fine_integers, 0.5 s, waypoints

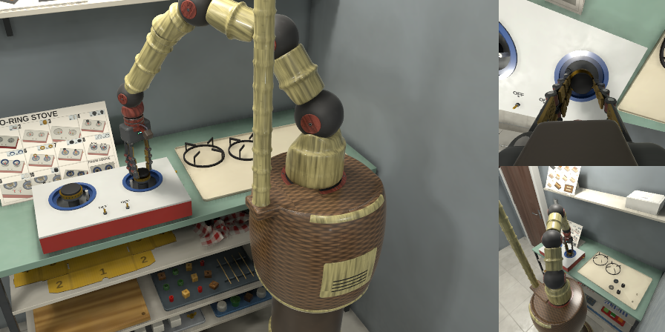R 516 398 133, -1 -1 -100, 36 -93 1, 48. Base. Camera -943 639 1079, 76 -34 -55, -40 -92 1
51560,39818,13302,30821,5694,-115,4764,0,0,0

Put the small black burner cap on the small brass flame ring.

51551,39789,12829,30825,5699,-104,3821,7,10,1
